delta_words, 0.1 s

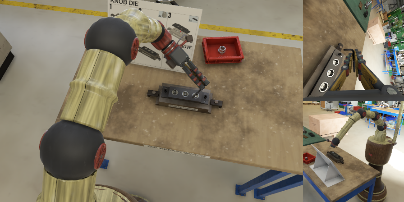R 182 811 516, 68 55 -48, 17 -76 -63, 6. Base. Camera 968, -2 88 47, 100 2 0

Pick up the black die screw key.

R left 41 down 1 away 1 tipnear 9 ccw 7 tipright 5 close 2 B500500500
